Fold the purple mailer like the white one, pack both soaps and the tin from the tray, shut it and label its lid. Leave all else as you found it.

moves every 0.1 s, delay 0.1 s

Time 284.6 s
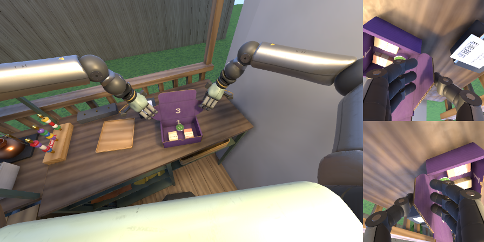C553 R528623374460591506483500401021t500479645i523519647m500518646r477518646e608546316 L457623359532592524439501580022t500521645i523481647m500481646r477481647e379540295 E493553

R498501495500517500500 L503501497500484500500
R498501494500517500500 L504501496500484500500
R498501494500517500500 L504501495500484500500
R498500493500517500500 L504501494500484500500e509492506
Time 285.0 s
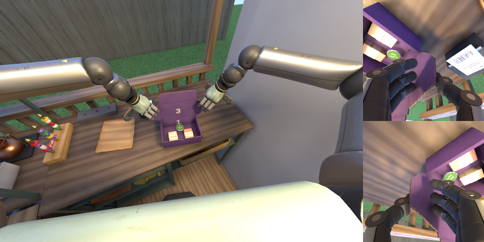C553 R527623372463592517458500409021t500479645i523519647m500518646r477519646e611547314 L458623358525592531422500562022t500521645i523481647m500481646r477481647e380540296 E493553

R497500493500517500500 L504501494500484500500
R497501493500518500500e499495501 L505500494500484500500
R497501492500518500500 L505501494500484500500t500498500
R497501492500517500500t500501500 L505501495500484500500t500497500
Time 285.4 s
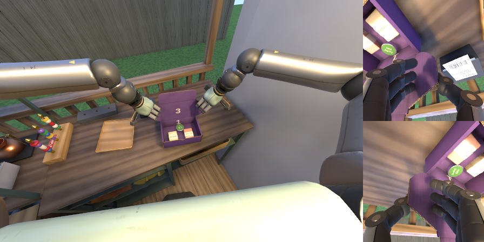C553 R526623370469592526435500424022t500479645i523519647m500518646r477519646e611547313 L460622356517592537409500541024t500523645i523481647m500481646r477481647e384538299 E493553

R497501492500517500500 L506501495500484500500
R496500492500517500500 L506501495500484500500t500496499
R495500493500517500500 L507501496500483500500
R494501493500517500500t500502499 L507501496500483500500t500496499r500502499e524484511
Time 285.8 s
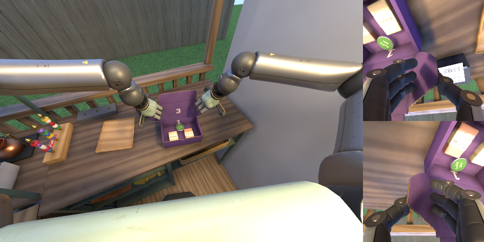C553 R525623367477592533418500443022t500478645i523519647m500518646r477519646e609547315 L462622355507592539402500518024t500523646i523481647m500481646r477480647e390537304 E493553

R495501493500518500500 L507500496500484500500t500496499e526477509
R494501493500518500500 L507500497500484500500t500495499e528477508
R493500493500518500500t500503499e478485512 L507501497500483500500e529478507
R493500494500517500500e476478511 L507500497500484500500e529479505
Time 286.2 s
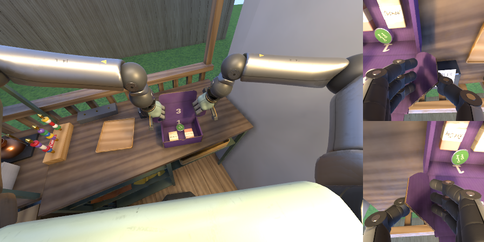C553 R523623365487591538405500467022t500478645i523519647m500518646r477519646e602545320 L464623353497592540400500493023t500522645i523481647m500481646r477481646e401530308 E493553

R493500495500517500500e474476510 L507500497500484499500e529480504
R492500495500517500500e472477510 L507500498500483499500t500496498e530479502
R492500495500516500500e472478508 L506501498500484500500r500502500e529483502
R495501496500510500500e482486504 L504501498500491500500e517490500
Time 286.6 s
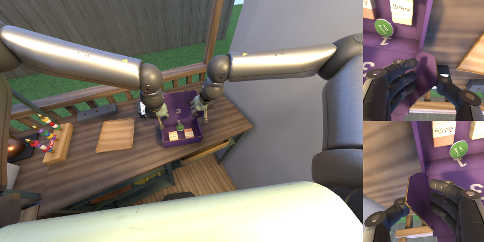C553 R521623363497591540400500493022t500478645i523519647m500518646r477519646e592537324 L467623353488592538405500469022t500521645i523481647m500481646r477481646e414522310 E493553

R498501498500504500500t500504499
hold
hold
Lt500498499
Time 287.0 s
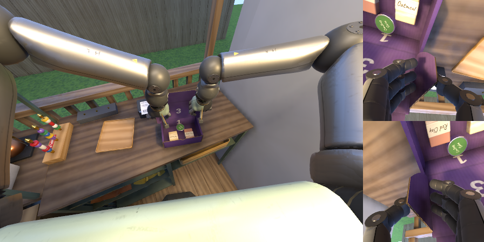C553 R520623362501591541400500502021t500479645i523519647m500518646r477519646e587534326 L468622352484592537408500461021t500520644i523481647m500481646r477481647e419520311 E493553

R499500498t500501500i500498500m500499500r500499500 Lt500499500i500502500m500501500r500501500
R498500497500501502500t500500501i500495500m500496500r500496500e502495498 L502500498501499498500t500501500i500505500m500504500
R496499496500502505500t500499500i500495500e504492496 L504500497502498496500r500499500
R495499495500502506500i500495500m500496500r500495500e505491495 L505500497503498495500i500505500m500504500
